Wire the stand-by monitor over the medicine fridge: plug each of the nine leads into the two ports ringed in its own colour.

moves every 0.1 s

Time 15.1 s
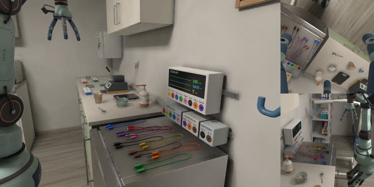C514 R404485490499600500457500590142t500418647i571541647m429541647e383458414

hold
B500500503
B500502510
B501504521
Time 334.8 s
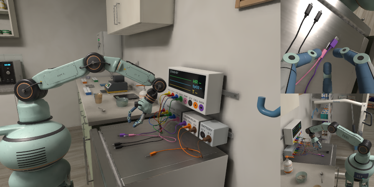C514 R491599480443582497466480592027t500478646i519511647m482511646e445519485

R496529497508485513500
R499526499505490509500
R500516500503495505500
hold
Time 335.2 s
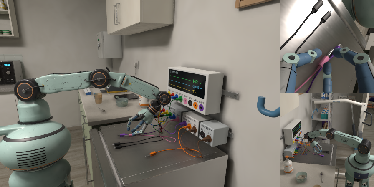C514 R489609479432573494456467583027t500478646i519511647m482511646e449537485

hold
hold
R497503510500496499500t500501500i497499499m502498499
R495506517500492498500t500506498i491495496m508495496
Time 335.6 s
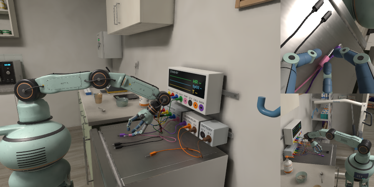C514 R489610480433573492454466582026t500479646i518510647m482511646e449536486

R496508512499494498500t500502500i496498499m503498499
R499509502t500507497i491495496m509495496
R502506494500499500500t500501500i500500501m500500501
R503503491t500498501i504502502m496502502
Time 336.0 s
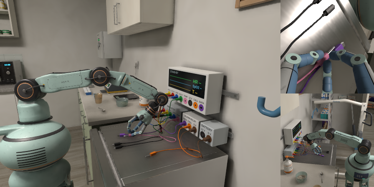C514 R488613482434574488448467579011t500484644i511506644m489506643e449535489

R503503491
R503504492
Rm493500503
R500504498m492500503
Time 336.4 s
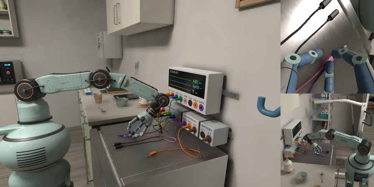C514 R490613479434574488448467579020t500481646i516509646m489512644e449537487

R500503499
Rm490499504
Rm489499504
hold
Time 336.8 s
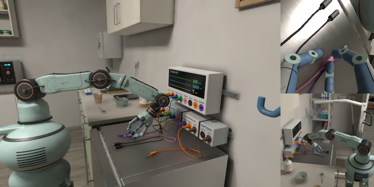C514 R490613479434575488448467579021t500480646i516509646m489513645e449538487

Rm488498504
Rm487498504
R499503500m487497504
R498497502m486497504
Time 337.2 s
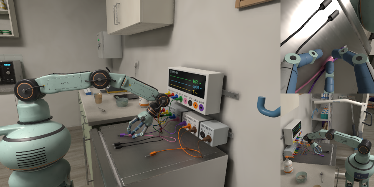C514 R490613479434575488448467579022t500480646i516509646m488513646e449537487

R498492506m485496504
R497494512m486495503
R496500515
R497506510m494498501
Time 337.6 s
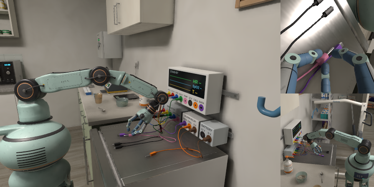C514 R488611483434574488448467579028t500480646i516509646m474507649e449533490

R499508504m505501499
R501506498m510503497
R501502495m509502497
R501500494m506501498
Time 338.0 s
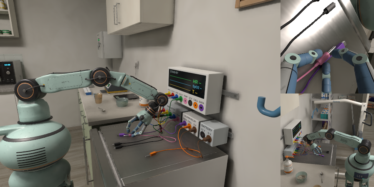C514 R488613483434574488448467579025t500480646i516509646m479509648e449535490

R502500494
R502501494
R502501494
R502501495
